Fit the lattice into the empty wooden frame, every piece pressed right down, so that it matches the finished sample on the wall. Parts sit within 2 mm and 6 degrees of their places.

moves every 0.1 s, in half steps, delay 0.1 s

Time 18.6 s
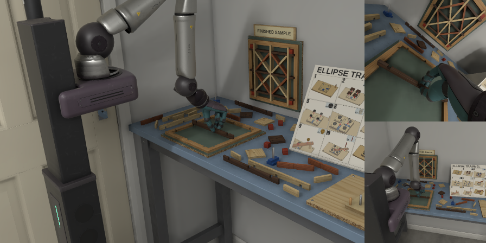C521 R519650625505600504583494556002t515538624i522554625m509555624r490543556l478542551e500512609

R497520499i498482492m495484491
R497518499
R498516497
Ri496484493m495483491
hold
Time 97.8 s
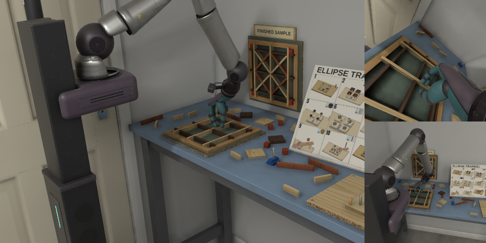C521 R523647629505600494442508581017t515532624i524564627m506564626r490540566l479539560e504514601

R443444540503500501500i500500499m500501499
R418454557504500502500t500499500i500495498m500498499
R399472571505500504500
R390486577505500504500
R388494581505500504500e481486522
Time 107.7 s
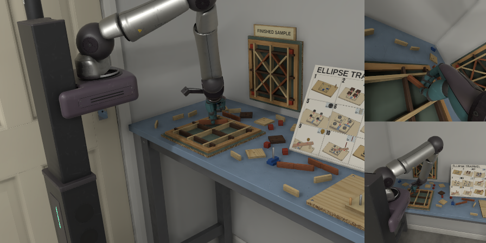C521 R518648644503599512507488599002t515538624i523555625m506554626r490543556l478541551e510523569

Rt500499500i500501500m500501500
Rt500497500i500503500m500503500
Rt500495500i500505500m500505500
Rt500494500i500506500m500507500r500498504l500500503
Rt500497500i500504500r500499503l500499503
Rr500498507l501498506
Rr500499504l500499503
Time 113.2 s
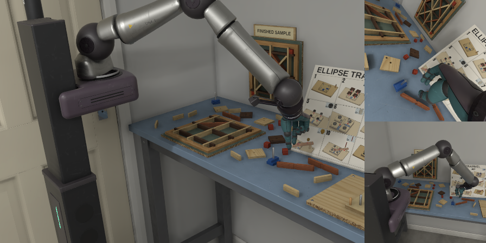C521 R573639553502600505541495591020t515530625i524565625m507565626r490540566l479539560e508526552

R504536469
R501532487
R498522497
hold
hold
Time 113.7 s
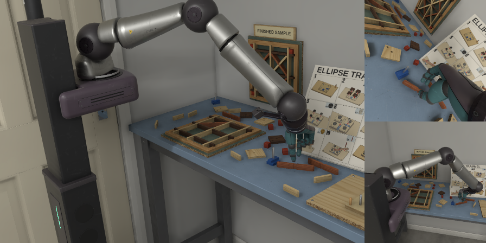C521 R574646547503600506543494590020t515530625i524565625m507565626r490540566l479539560e508534547

hold
R498498501
hold
R498500501
R498506501
R500514500500502500500
R502524499
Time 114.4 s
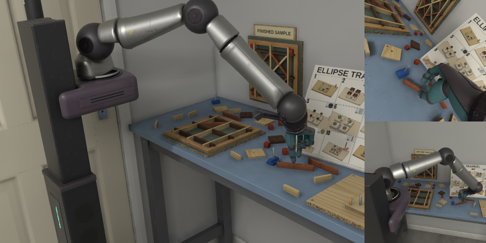C521 R574647547503600506543494590020t515530625i524565625m507565626r490540566l479539560e509535547

R500530500t500505500i500495500m500494500
R498530501
R497524499t500505500i500495500m500494500
R497514499t500505500i500494500m500494500
Rt500505500i500495500m500494500
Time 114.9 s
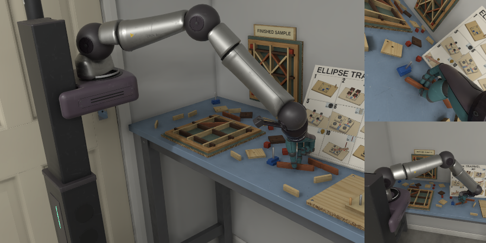C521 R575653547503600506543494590009t515535625i524559626m507558626r490540566l479539560e509540547

Rt500505500i500494500m500494500
Rt500500499i500494500m500499499
Rt500507497i499497498m499496497r500500499l500500499
Rt501514495i498495497m499493496r500500497l501500498
R498498501t502519493i498495497m499491496l501500497
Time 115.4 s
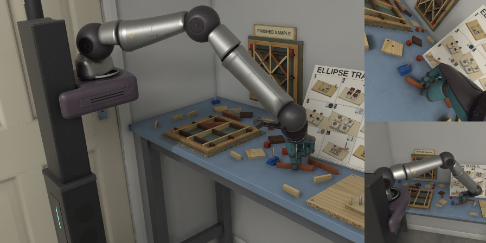C521 R575653547503600506543494590003t515536624i524554626m506554625r490540566l479539559e509541547

R498494501t502518494i498494497r500500497
R498478501t502516494i498493497r500500497l501500497
R497458499r500500497
R494430499r500500497l501501498e491442504
R491410501r500500497l500500498e484424505
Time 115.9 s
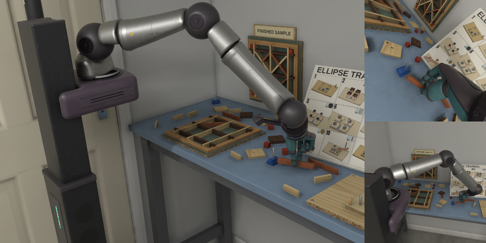C521 R575649547503600506543494590001t515538624i523555625m507554626r490540561l480539555e509539547

R478392514500498500500e478402510
R463386531500496500500t501515495r500501497l500500498
R440402558500492500500
R421426580500490500500
R407458595501488502500r499501499l500501499
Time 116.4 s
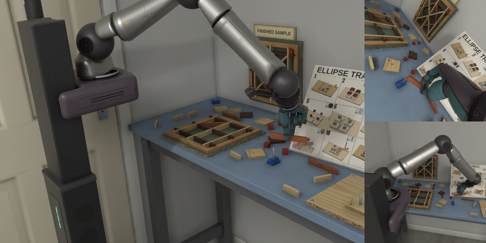C521 R568629553503600505541494591002t515538624i523555625m506554626r491540557l479539552e504519550

R401478601501486502500e466424536
R398492603501486502500e469438530
R399496605500486500500r500502499l500501499e470444527
R399498605500486500500e471450529
R399498605500486500500e474456529
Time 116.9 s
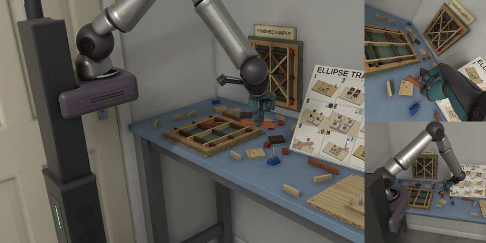C521 R549625574503600506532494594002t515538624i523555625m506554626r490542556l478541551e498502558

R399498605501486502500e475462528
R399498605501488502500e479466526
R399502605501488502500e482472524
R399506605500486500500e487482520
R401524601500486500500e503500515
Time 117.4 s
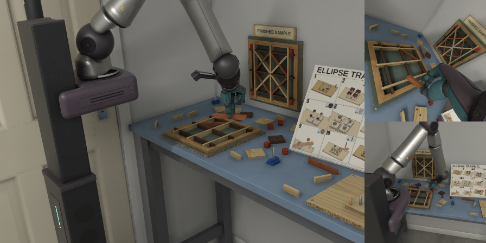C521 R528625596502600506524494597002t515538624i523555625m506554626r490543556l478541551e493494563

R410542593500488500500e520522506
R432564571500492500500e542550494
R456576546500494500500e552570485
R477574523
R489564509
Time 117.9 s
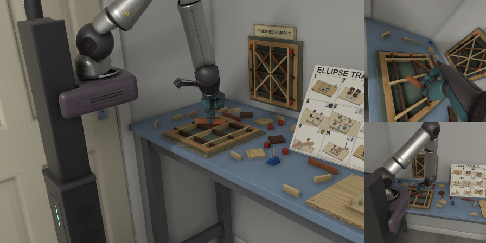C521 R514636612501600506517494598002t515538624i523555625m506554626r490543556l478541551e497500564

R497546502
R498532501
hold
hold
Rt500515495l500501500
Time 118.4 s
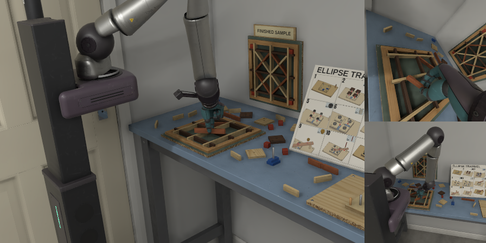C521 R513645613501600506516494598002t515538624i523555625m506554626r490543556l478541551e503510562

hold
hold
R500502500501494502500
R501506497502486503500
R501506497501486504500
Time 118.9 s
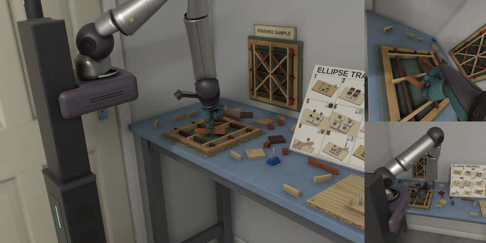C521 R513645613501600506515494599002t515538624i523555625m507554626r490543556l478542551e503510562

R499504498
R497506499
R497510499e504510492
R502510499
R505506497
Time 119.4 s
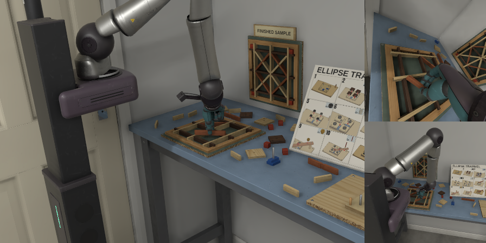C521 R513647613499600506510494599002t515538624i523555625m507554626r490543556l478542551e505511565

R503502498501500494500
R500502500499500491500
R496504501498500487500
R496504501498500489500
R496504501499500491500
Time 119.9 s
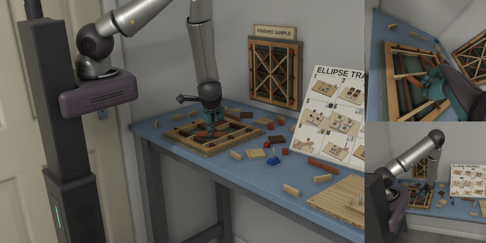C521 R514648613504600506510494599001t515538624i523555625m506554626r490543556l478542551e505513562

R497502499
hold
hold
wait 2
Rt499512496i499495498m499494497
Rt500504499i500498500m500498499
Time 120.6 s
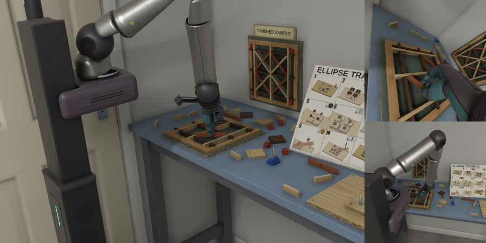C521 R514648613506600505509494599002t515538624i523555625m506554626r490543556l478542551e505514560

Rt500499500i500501500m500501500
Rt500497500i500503500m500503500
Rt500495500i500505500m500505500
Rt499494500i500506500m500508500r500498504l500498504
Rt500496500i500503500m500505500r500499504l500499503
Rt500499500r500498507l501498506
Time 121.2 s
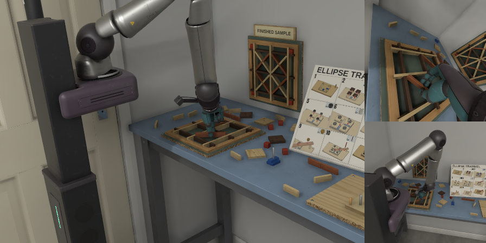C521 R514648613506600505509494599015t515532625i523561625m506561626r490542558l478541553e505514560

Rl501500503
Rr500500503l500500503
Rr500500502l500500502
Rr500500502
R497496499
R497488499r500500502l500500501
R497476499
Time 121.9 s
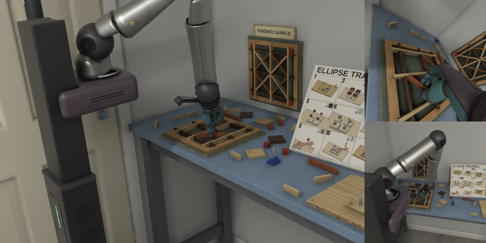C521 R514648613506600505509494599015t515532625i523561625m506562626r490541565l478540558e505514560

R496468498497502502500
R496464493492504505500l501499501
R492474488484508508500
R491486482479512512500
R490500485481510510500
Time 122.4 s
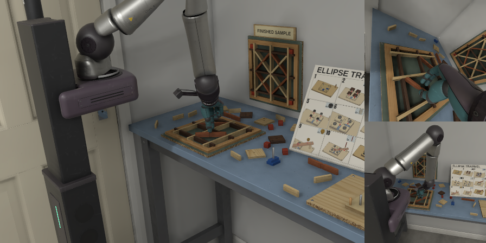C521 R513643612504600502511498599015t515532625i523561625m506562626r490541566l479539560e502507563

R492510488486508507500
R494518494
R497522495e512520492
R497522499e514524488
R499522498i500501500e514524488
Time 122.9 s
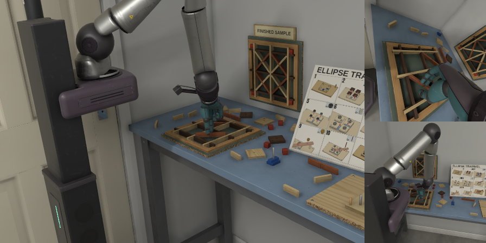C521 R512645609499600492516508598015t515532625i523561625m506562626r490541566l479539560e502506567

R499522498e513524491
R499524496e512524492
R499520496i501501500e509520496
Ri501502501e507514496
R498514494498500501500i501503502m500502501
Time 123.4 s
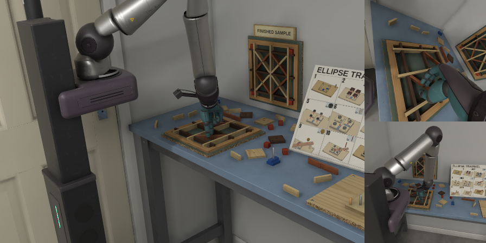C521 R512648610499600493516507598013t515532625i523560624m506560625r490541566l479539560e503509565

Ri501504502m500503501
Ri501505502
Ri501506502m500504501
R498504494m500504502
R498486494i501507503
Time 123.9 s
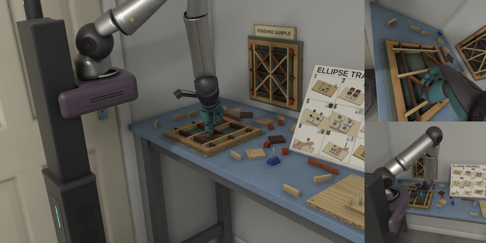C521 R512648610499600493516507598013t515532625i523559624m506561624r490541566l479539560e504509565

R506466487t500498500i501510503m500506502
R516448473500504500500
R533444445502508499500i500501499m500501499
R549456415504512499500i499497498m500498499
R565472395506516498500i499496498
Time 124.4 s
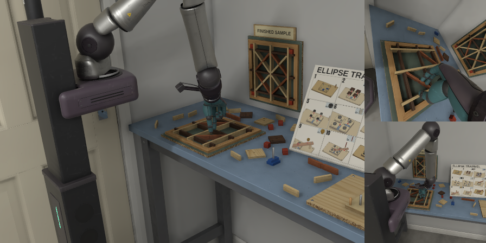C521 R515640604499600493519507598022t515530625i524568627m506566626r490541566l479539560e499502567

R573486385506518498500e494504458
R580494385506520498500i500499500
R585498389506524498500
R592500396506526498500
R598500405505530497500
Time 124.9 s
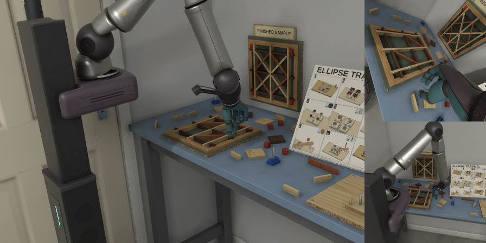C521 R532638581499600498533502594020t515530625i523564625m506564626r490541566l479539560e498502560

R605500412505532497500e515536471
R612498419505536497500e517538475
R615498424503538498500e519542478
R619498429502538496500
R617500430502538496500
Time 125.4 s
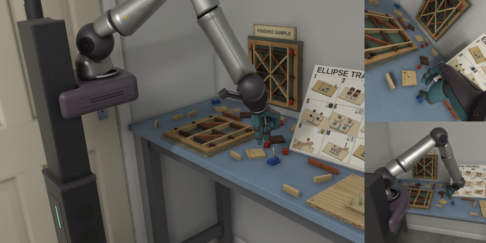C521 R555638564500600502555499584020t515530625i523564625m506564626r490541566l479539560e501510555

R618498432502540496500
R618500432502540496500
R619502434501540494500
R612508438501536494500e523570492
R601514446501532494500
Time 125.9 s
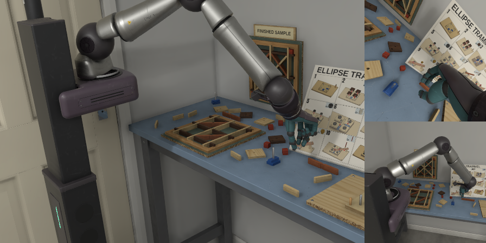C521 R580638549502600503576496565020t515530625i523564625m506564626r490541566l479539560e507521554

R575524458502526496500
R547534474501518497500
R526538488
R509532496
R502522499
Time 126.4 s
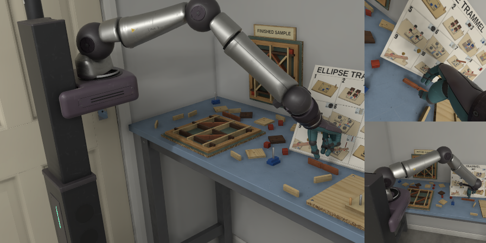C521 R593644542504600504584494553020t515530625i523564625m506564626r490541566l479539560e510535552

hold
hold
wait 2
R503504508
R507512514
R507524514
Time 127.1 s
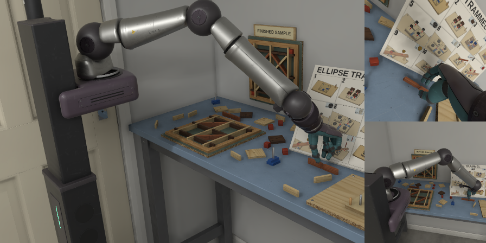C521 R594647542505600503584494553020t515530625i523564625m506564626r490541566l479539560e511538552

R504530509499500498500t500506500i500495500m500495500
R499530503
R498524501t500506500i500494500m500494500
R497514499t500506500i500494500m500494500
Rt500505500i500494500m500494500
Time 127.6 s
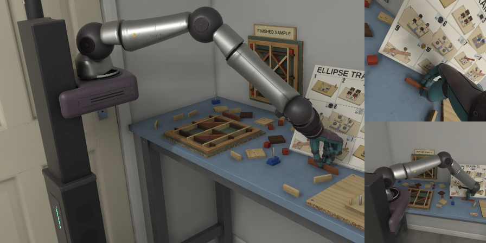C521 R595652544505600503584494553009t515535625i524560626m506560626r490541566l479539560e512543553

Rt500506500i500494500m500494500
Rt500505498i500498499m500498499
Rt501511496i499496498m500496497r500500498l500500498
Rt502517493i498493496m499493495r500500497
Rl501500497
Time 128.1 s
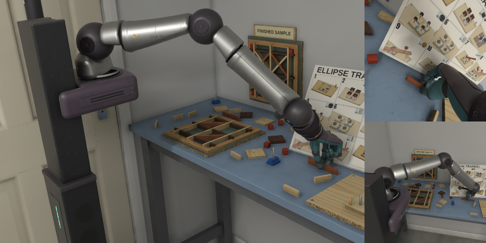C521 R595653544505600503584494553003t515538625i524556626m506556626r490541566l479539559e512544553

R497494499i498492497r500500497
R497480499r500500497l501501497
R496462501r500500497
R488438510502502499500t501515494r500500497l500500498e491438501
R477424523502506499500r500500497l500500498
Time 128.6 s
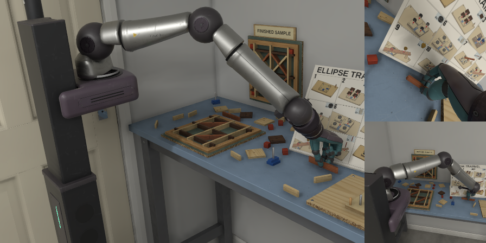C521 R595651544505600503584494553002t515539624i524556625m506556625r490540561l479540555e512542553

R458428549500514500500
R438442577500520500500m500493497r500501497l500501498
R422464597500524500500
R415480604500526500500
R417492603501524502500r499501499l500501499
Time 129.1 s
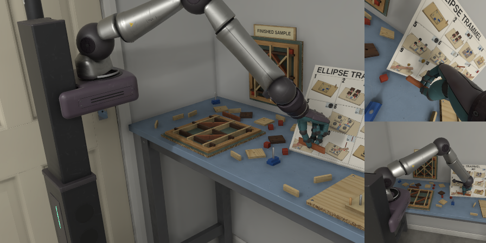C521 R587638554507600503589493544002t515539624i523556625m506556625r491541557l479540552e507521556

R418498597499522503500e486448548
R420500596499522503500e497454608
R418500602499524503500r500501499l500501499e498460654
R418498604500528500500
R418496604500528500500
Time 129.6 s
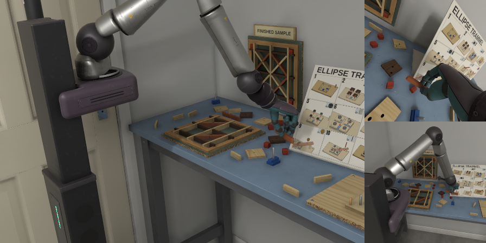C521 R570638575506600502596494529002t515539624i523556625m506556625r490542556l478542551e504509570

R415496604499530498500
R415498604499528498500
R414498607500528500500
R416498605500528500500
R416500605500530500500
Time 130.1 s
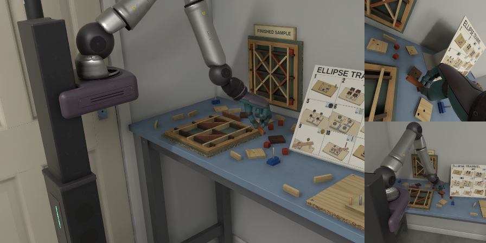C521 R553638598507600501599493509002t515539624i523556625m506556625r490543556l478542551e497505605

R414502607500530500500
R419506603500526500500
R429512592500524500500
R444520571500518500500
R463530549500514500500
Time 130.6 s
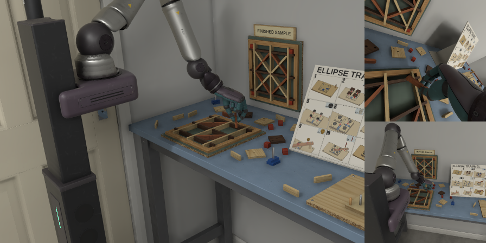C521 R537639620506600500599494490002t515539624i523556625m506556625r490543556l478542551e477507635

R479532526e460544552
R492528510e482536531
R497520502e495524515
Re502512506
hold
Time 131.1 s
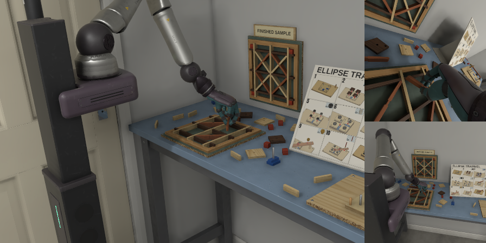C521 R532644626506600499598494483002t515539624i523556625m506556625r490543556l478542551e468515646

hold
R499500496
hold
hold
R501502494494498502500
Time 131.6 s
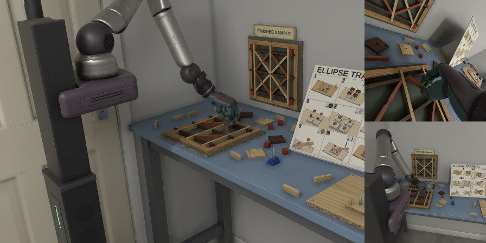C521 R532645626506600499598494484002t515539624i523556625m506556625r490543556l478542551e468516646

R501506494489494502500
R501504494
R499504496
R499504496
R501510497
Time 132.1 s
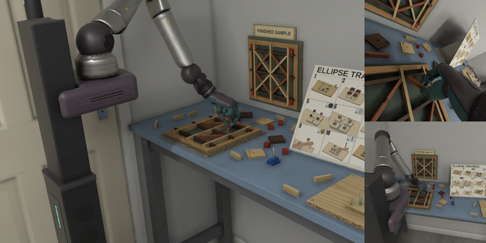C521 R532646626505600495599494486002t515539624i523556625m506556625r490543556l478542551e467517648

R500510500
R501506504
R499502503503500498500
R499502498508500497500
R498504494511500498500
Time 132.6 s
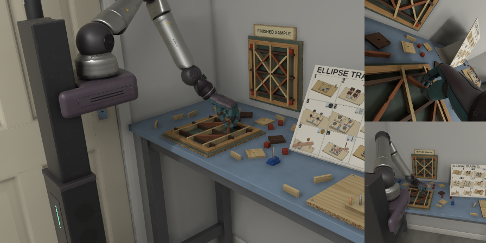C521 R532647626506600495599493486002t515539624i523555625m506556625r490543556l478542551e467519649

R500504493512500500500
R501504494509500499500
R499502496
hold
hold
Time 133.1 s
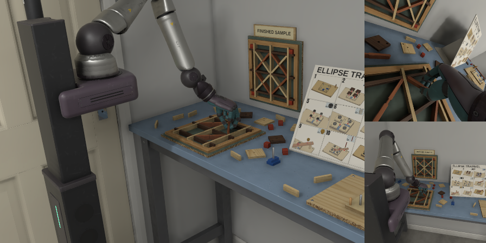C521 R532648626507600501599493486002t515539624i523555625m506555625r490543556l478542551e473517645

hold
hold
hold
R501500494
hold
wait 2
